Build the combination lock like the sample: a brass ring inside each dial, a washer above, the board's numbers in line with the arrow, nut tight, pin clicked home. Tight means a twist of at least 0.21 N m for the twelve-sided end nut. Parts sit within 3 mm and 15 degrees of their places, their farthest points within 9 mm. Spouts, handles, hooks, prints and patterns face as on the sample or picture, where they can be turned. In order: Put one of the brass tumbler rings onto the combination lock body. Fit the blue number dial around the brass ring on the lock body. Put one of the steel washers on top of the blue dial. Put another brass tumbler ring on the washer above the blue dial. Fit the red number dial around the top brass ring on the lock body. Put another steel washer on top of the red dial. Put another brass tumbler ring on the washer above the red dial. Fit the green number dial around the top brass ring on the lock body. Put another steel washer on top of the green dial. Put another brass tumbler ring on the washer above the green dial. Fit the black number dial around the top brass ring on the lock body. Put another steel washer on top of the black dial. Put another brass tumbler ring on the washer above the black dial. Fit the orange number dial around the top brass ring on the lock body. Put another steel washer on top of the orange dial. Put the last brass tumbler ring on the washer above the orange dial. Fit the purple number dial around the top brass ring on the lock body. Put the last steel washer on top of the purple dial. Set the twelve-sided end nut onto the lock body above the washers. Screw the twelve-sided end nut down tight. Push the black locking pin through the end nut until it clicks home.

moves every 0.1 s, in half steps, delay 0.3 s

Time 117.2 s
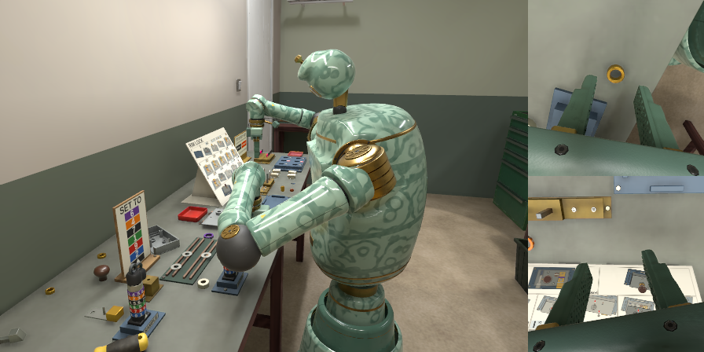C518 R496597616500600500500500400050e564561623 L494632471501600500600499490038e494591399

hold
L500522494
L500542489
L503546490
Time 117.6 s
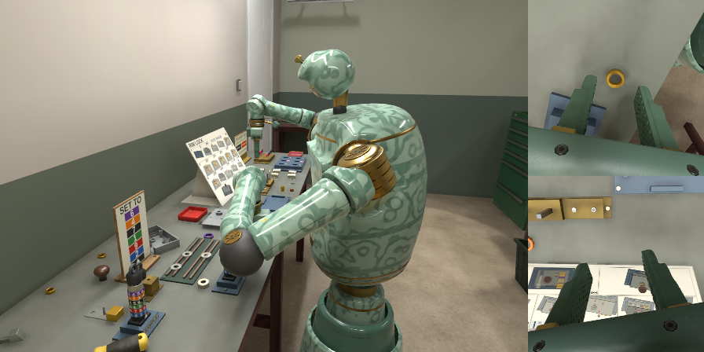C518 R496597616500600500500500400050e564561623 L494633471500600500600500490038e494592399

L501534497e521534499
L500520500
hold
hold
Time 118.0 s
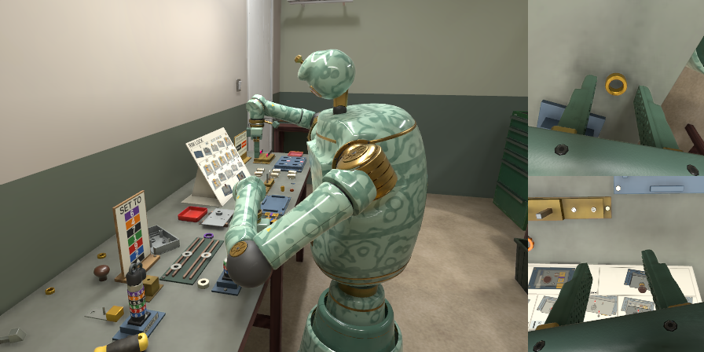C518 R496597616500600500500500400050e564561623 L494642469500600500600500490038e499599398

hold
L502498499500500500462
hold
hold
hold
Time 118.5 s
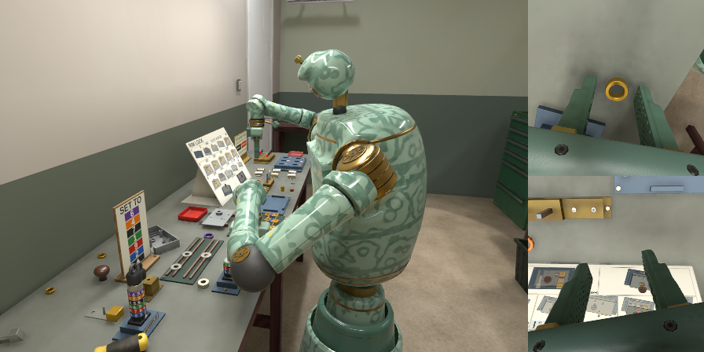C518 R496597616500600500500500400050e564561623 L494642469500600500600500490020e499600398

L500484500
L500458500
L501430502
L501410502
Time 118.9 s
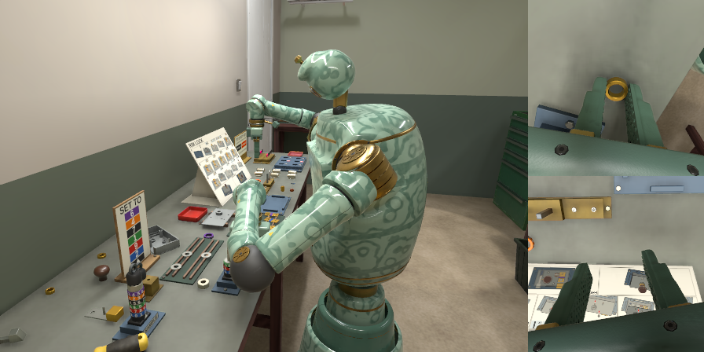C518 R496597616500600500500500400050e564561623 L494641469500600500600500490020e499599398

L500400500e461414504
L499396496e467412502
L489406483e480420486
L476422460
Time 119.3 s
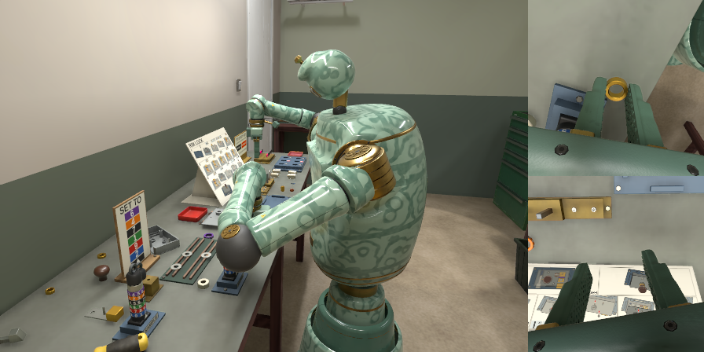C518 R496597616500600500500500400050e564561623 L494621469500600500600500490020e491584398

L463442437
L455460421
L454474423500500500500
L461482436e531498447
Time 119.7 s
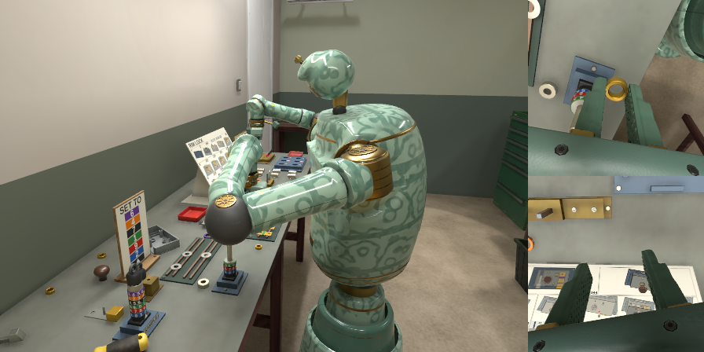C518 R496597616500600500500500400050e564561623 L490608462500600500600500490020e490570391

L475488456
hold
L498498494
L500500500
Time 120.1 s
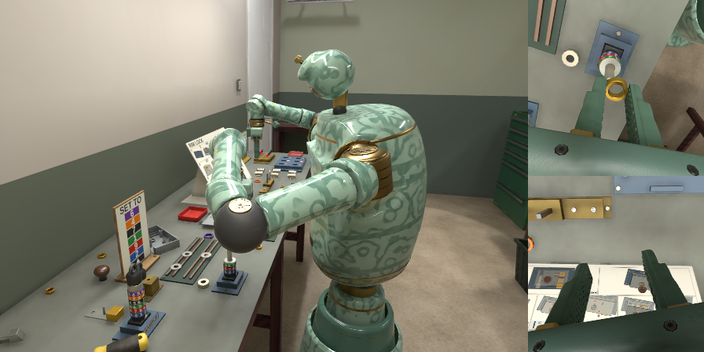C518 R496597616500600500500500400050e564561623 L482603448500600500600500490020e496568380

hold
hold
L501522497
L502544495
L502552495
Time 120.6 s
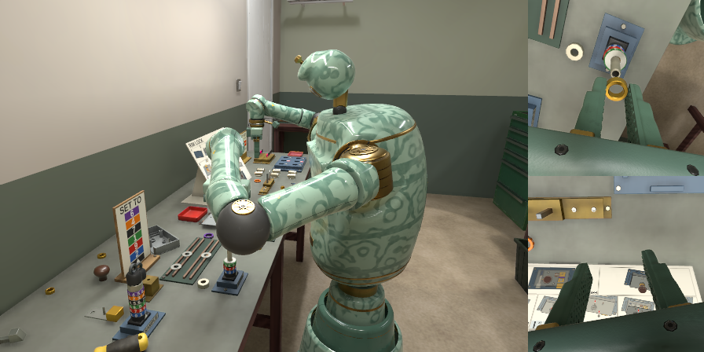C518 R496597616500600500500500400050e564561623 L481603448500600500600500490020e496568380

L501548497
L500554500e516554503
L500562500
L500554500
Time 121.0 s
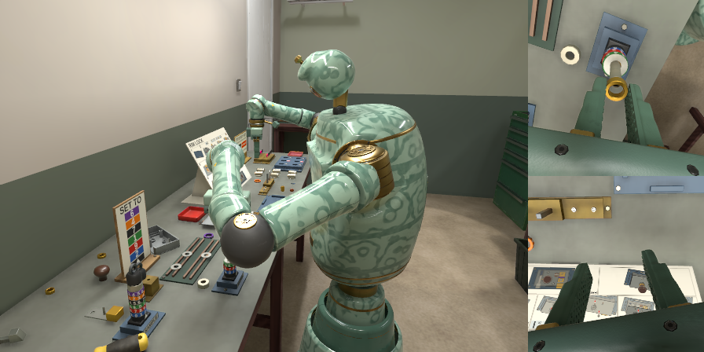C518 R496597616500600500500500400050e564561623 L482613447500600500600500490020e498576379

L502538499
L502518499
hold
hold
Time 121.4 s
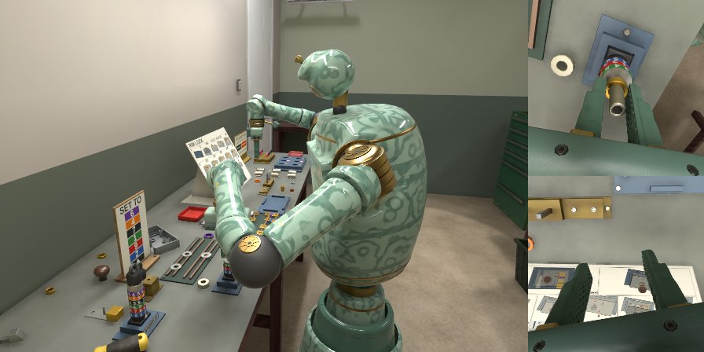C518 R496597616500600500500500400050e564561623 L481624447500600500599500490020e502585380

L500500500500500500529
hold
hold
hold
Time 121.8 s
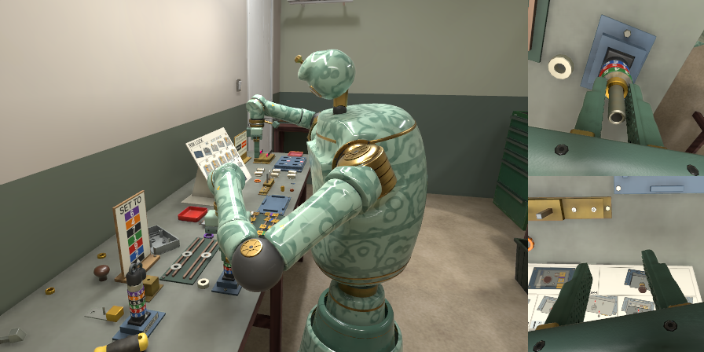C518 R496597616500600500500500400050e564561623 L481624447500600500600500490038e502586380

L502494499
L502464499
L500430500
L499394498e473414495
L498382488e481406490
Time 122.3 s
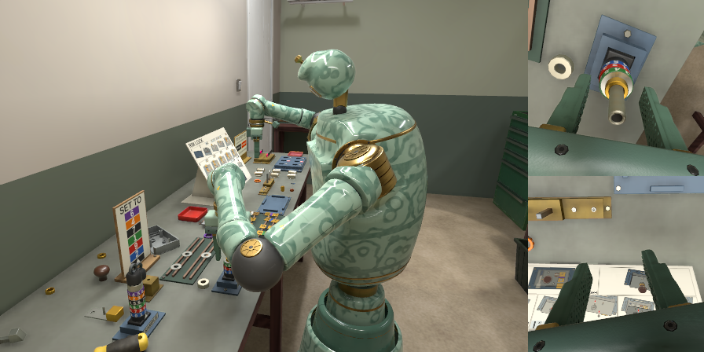C518 R496597616500600500500500400050e564561623 L482624447500600500600500490049e501584379

L487418449
L477472406
L473518378
L471536372e583538432
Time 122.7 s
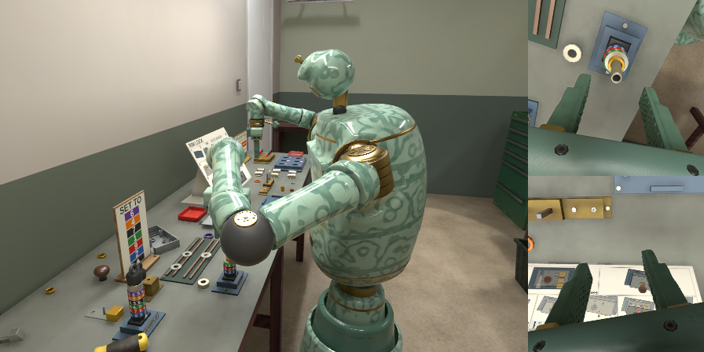C518 R496597616500600500500500400050e564561623 L480602443499600500599500490049e499567376

L469544373500500500500e582542445
L469544373e577536456
L470546370
L470546370
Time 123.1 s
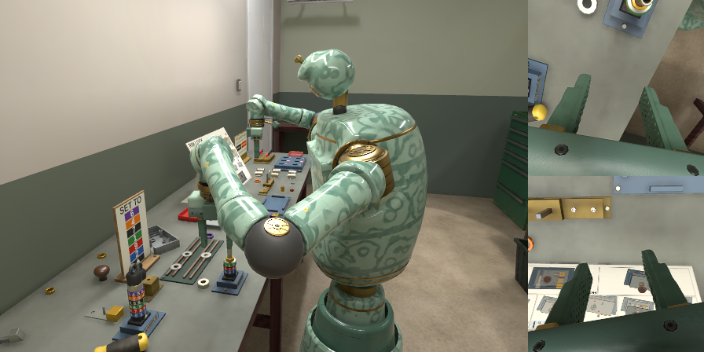C518 R496597616500600500500500400050e564561623 L474607418501600501599499490049e515573362

L471546372499500503500
L469546373
L470550375
L473558384
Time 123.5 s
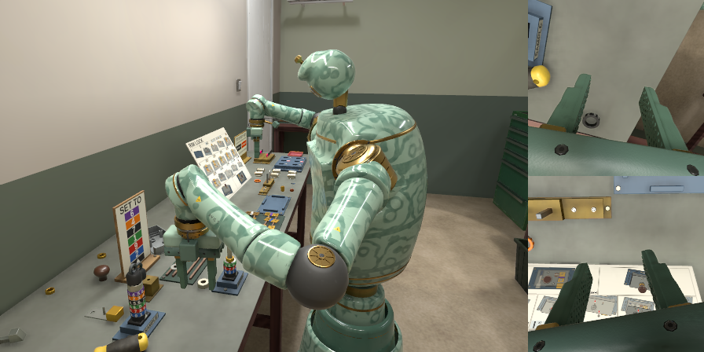C518 R496597616500600500500500400050e564561623 L468617392501600501599499490049e529578356

L483566421
L491566460
L498544488
L499518496
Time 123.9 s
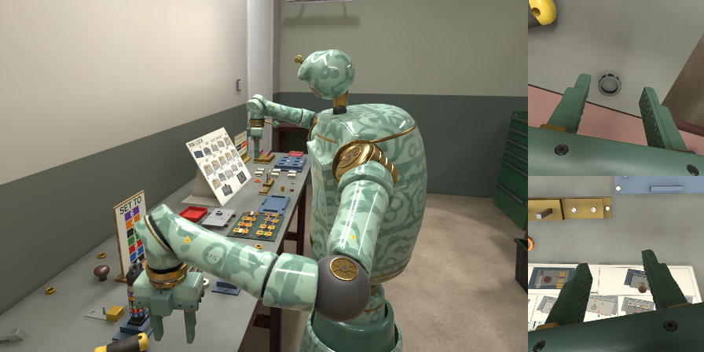C518 R496597616500600500500500400050e564561623 L463626370501600501600499490049e533582355

hold
hold
L504520499
L507540497e510522505
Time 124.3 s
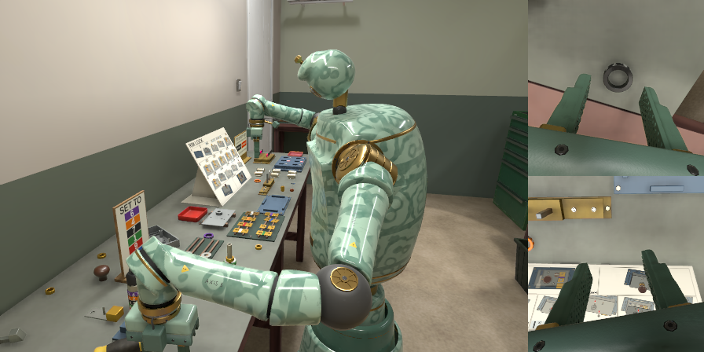C518 R496597616500600500500500400050e564561623 L462634368500600500599500490049e533584356

L507544495
L504534499
L502518499
hold
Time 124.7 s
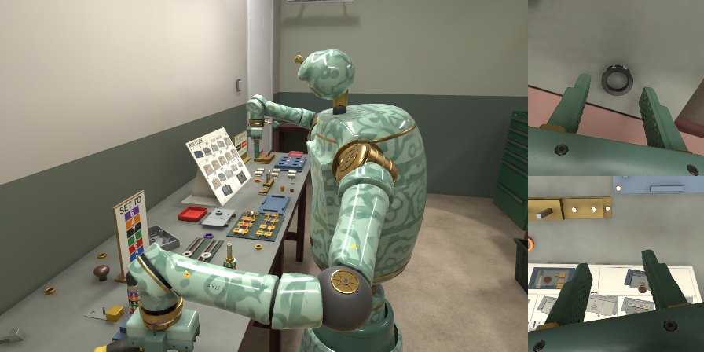C518 R496597616500600500500500400050e564561623 L463639367500600501599500490049e535587357

hold
L500500500498500501460
L500500500498500501460
L500498500500500500465
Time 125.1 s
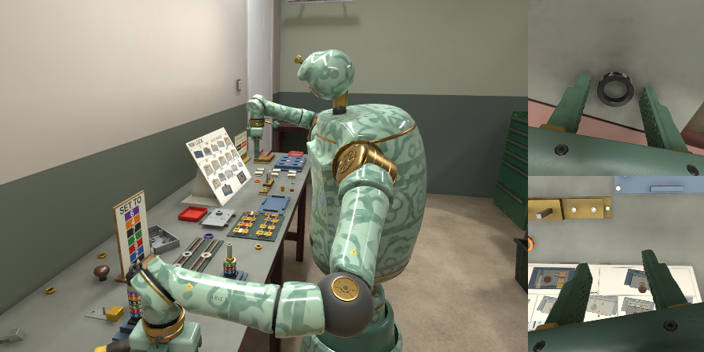C518 R496597616500600500500500400050e564561623 L463642367500600500599500490049e535588357

hold
L500494500
L501468502500504500500
L502438506500514500500
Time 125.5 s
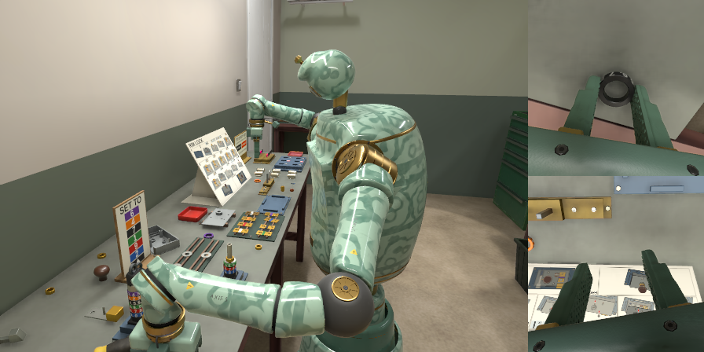C518 R496597616500600500500500400050e564561623 L463642367500600500599500490032e535588357

L507418525500538500500
L513416551502560499500
L518432576500574500500
L522450598502578499500
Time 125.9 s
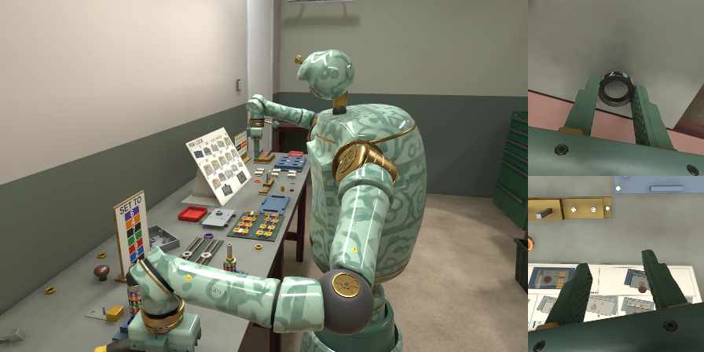C518 R496597616500600500500500400050e564561623 L463634368500600500599500483032e534584355

L526462608502578499500
L527464610502578499500
L527464610502578499500
L525464610502578499500
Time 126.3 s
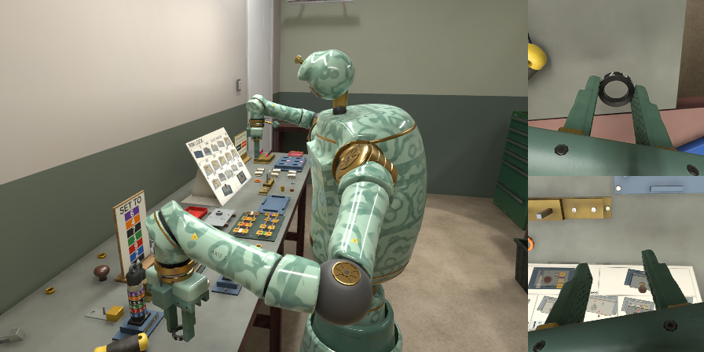C518 R496597616500600500500500400050e564561623 L468620387499600499572500431032e531581355

L525462610502578499500
L527462612502578499500e435472531
L527462612502576499500e432456534
L527462610502576499500e428454542
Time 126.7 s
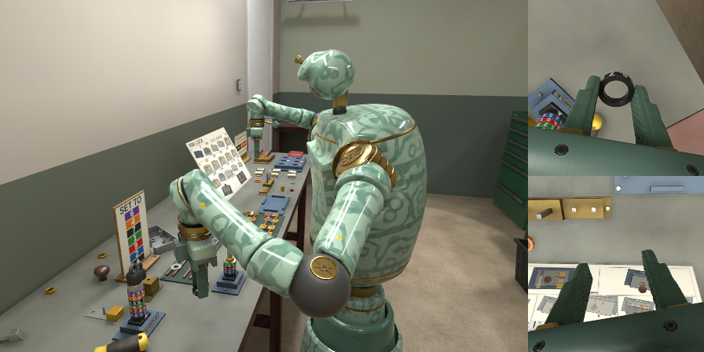C518 R496597616500600500500500400050e564561623 L473613409499600500525500403032e521581360

L527462610502578499500e424458554
L526464608502576499500e425462563
L522468592502564499500e437462560
L517476573502550499500e454470547
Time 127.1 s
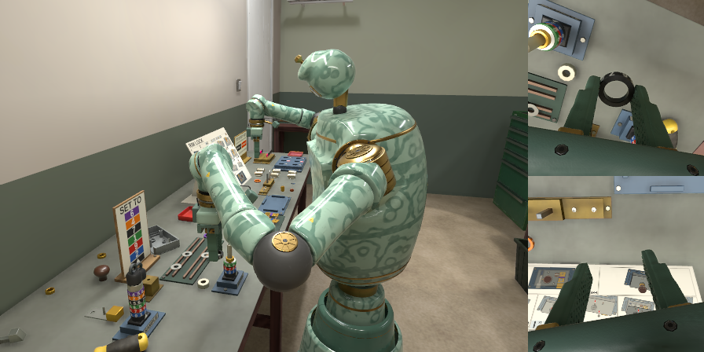C518 R496597616500600500500500400050e564561623 L478605432500600499471499404032e506572369

L511486541502528499500
L504496516502510499500
hold
hold
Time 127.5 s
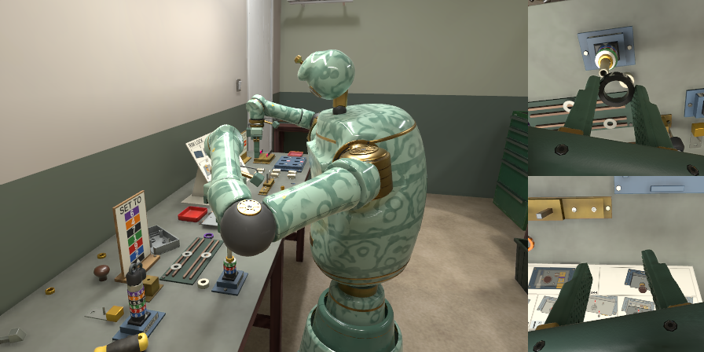C518 R496597616500600500500500400050e564561623 L482600446500600499439499421032e496565379

L496522501
L495550504
L497574503500502500500
L498582501
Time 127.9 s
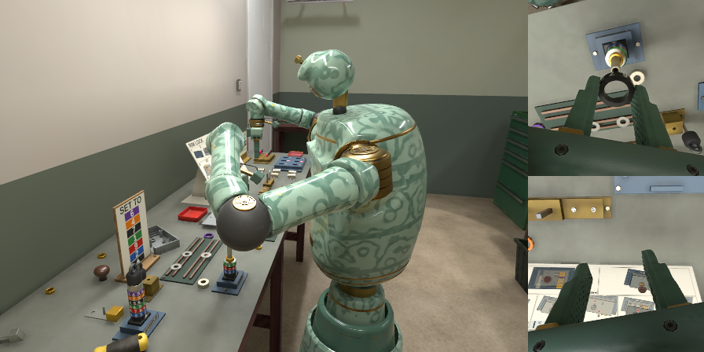C518 R496597616500600500500500400050e564561623 L482600447500600500438500421032e496567379

L500576500
L502562499e521558505
L502544499e517544504
L502532499e512530504
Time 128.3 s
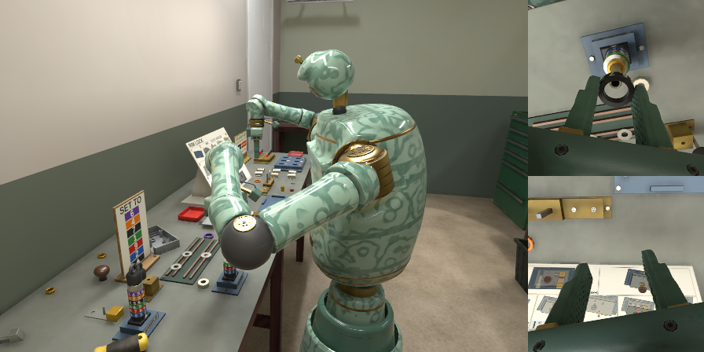C518 R496597616500600500500500400050e564561623 L481617448500600500437500422032e499580380

L500516500e505514502
Le503506501
hold
hold
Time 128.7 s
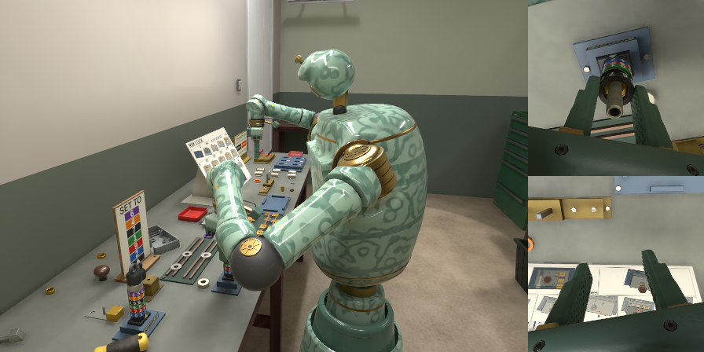C518 R496597616500600500500500400050e564561623 L481624448500600500437500422032e502587380

L500500500500500500512
hold
hold
L502498499
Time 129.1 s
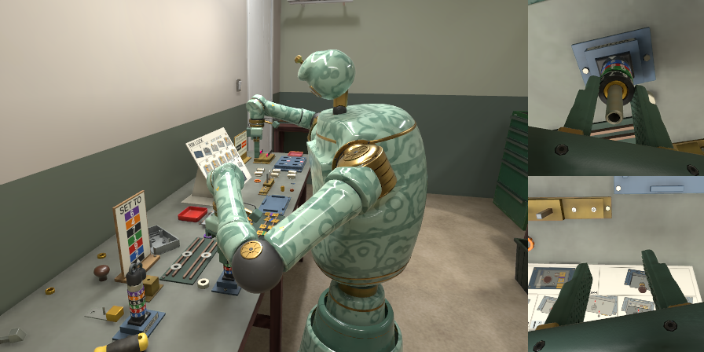C518 R496597616500600500500500400050e564561623 L481625448500600500437500422043e502587380

L502482499500494500500
L500452500500484500500
L500422500500464500500
L500404500500442500500
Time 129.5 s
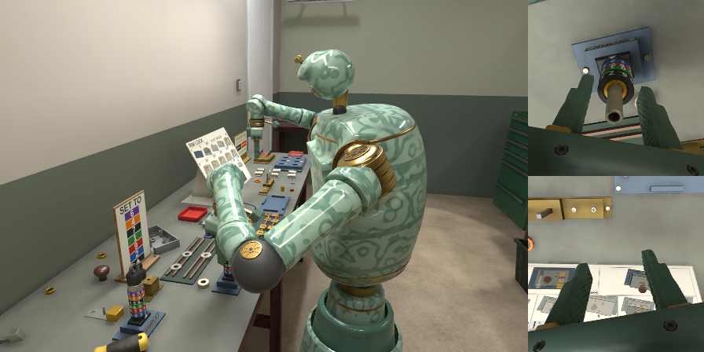C518 R496597616500600500500500400050e564561623 L481624448500600500439500421044e502586380

L489410504497426499500
L466430513499420498500
L444468521499420498500e476458526
L428512525500420500500
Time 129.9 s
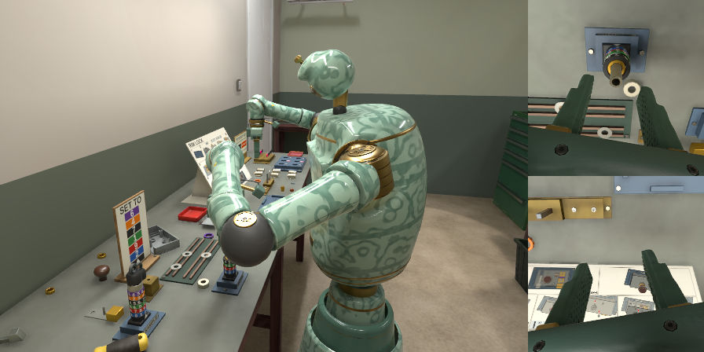C518 R496597616500600500500500400050e564561623 L480606448499600500472500404044e497568379

L419542529500422500500
L415552530500422500500
L417554529498420501500
L417554529498420501500
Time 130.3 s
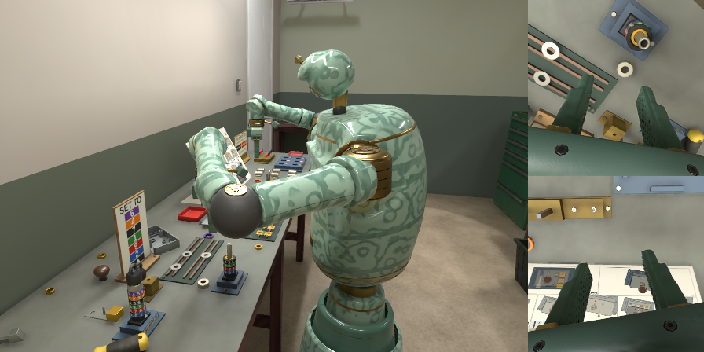C518 R495597616500600500500500400050e564561623 L464607454501600500535500406044e491563386

L419558529501420502500
L423564527501420502500
L439568521499426503500
L466572511499436503500
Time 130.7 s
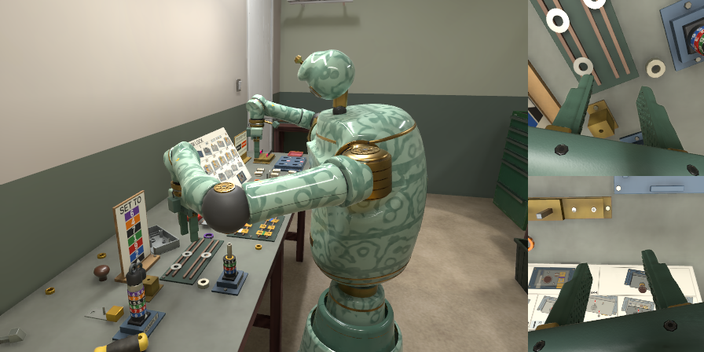C518 R496597616500600500500500400050e564561623 L449617459501600500576499435044e486567397

L487556505499456503500
L498530501501478502500
hold
hold
